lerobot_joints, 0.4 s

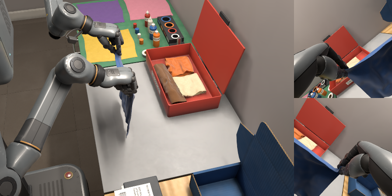R joints -5 43 -40 141 -18 -73 58, 451 -146 263, 33 -1 -95, 95 1 32, 0, tips 14 43 124, 24 52 125, 6 45 63, -14 43 56. L joints 48 66 -87 141 -7 -74 98, 458 72 262, 32 -6 -95, -94 14 -32, 0, tips 14 -41 124, 24 -52 125, 6 -44 67, -13 -42 60. Torso joints 792. Base. Camera 300 -844 971, 20 67 -72, 96 -28 1
{"right_j1.pos": -5.2, "right_j2.pos": 43.2, "right_j3.pos": -40.4, "right_j4.pos": 141.3, "right_j5.pos": -18.3, "right_j6.pos": -72.9, "right_j7.pos": 58.0, "right_grip.pos": 0, "right_thumb_x.pos": 13.8, "right_thumb_y.pos": 42.7, "right_thumb_z.pos": 123.8, "right_index_x.pos": 23.9, "right_index_y.pos": 51.7, "right_index_z.pos": 125.3, "right_middle_x.pos": 5.6, "right_middle_y.pos": 45.1, "right_middle_z.pos": 63.2, "right_ring_x.pos": -13.5, "right_ring_y.pos": 42.6, "right_ring_z.pos": 56.4, "left_j1.pos": 48.4, "left_j2.pos": 66.2, "left_j3.pos": -87.1, "left_j4.pos": 140.6, "left_j5.pos": -7.4, "left_j6.pos": -74.4, "left_j7.pos": 98.0, "left_grip.pos": 0, "left_thumb_x.pos": 14.4, "left_thumb_y.pos": -40.6, "left_thumb_z.pos": 124.4, "left_index_x.pos": 23.9, "left_index_y.pos": -51.8, "left_index_z.pos": 125.4, "left_middle_x.pos": 5.6, "left_middle_y.pos": -44.0, "left_middle_z.pos": 67.4, "left_ring_x.pos": -13.4, "left_ring_y.pos": -41.6, "left_ring_z.pos": 59.7, "t1.pos": 791.6, "forward.pos": 0.0, "left.pos": 0.0, "turn_left.pos": 0.0}

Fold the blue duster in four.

{"right_j1.pos": -3.5, "right_j2.pos": 42.8, "right_j3.pos": -39.8, "right_j4.pos": 141.5, "right_j5.pos": -15.9, "right_j6.pos": -74.9, "right_j7.pos": 56.8, "right_grip.pos": 1, "right_thumb_x.pos": 18.5, "right_thumb_y.pos": 55.0, "right_thumb_z.pos": 119.9, "right_index_x.pos": 22.9, "right_index_y.pos": 38.1, "right_index_z.pos": 120.3, "right_middle_x.pos": 5.6, "right_middle_y.pos": 45.1, "right_middle_z.pos": 63.1, "right_ring_x.pos": -13.4, "right_ring_y.pos": 42.3, "right_ring_z.pos": 56.6, "left_j1.pos": 49.5, "left_j2.pos": 66.2, "left_j3.pos": -86.2, "left_j4.pos": 140.7, "left_j5.pos": -4.8, "left_j6.pos": -74.5, "left_j7.pos": 97.0, "left_grip.pos": 0, "left_thumb_x.pos": 17.6, "left_thumb_y.pos": -49.2, "left_thumb_z.pos": 121.7, "left_index_x.pos": 22.8, "left_index_y.pos": -43.8, "left_index_z.pos": 123.0, "left_middle_x.pos": 5.6, "left_middle_y.pos": -43.9, "left_middle_z.pos": 66.8, "left_ring_x.pos": -13.5, "left_ring_y.pos": -41.5, "left_ring_z.pos": 59.8, "t1.pos": 791.2, "forward.pos": 0.1, "left.pos": 0.0, "turn_left.pos": 0.0}
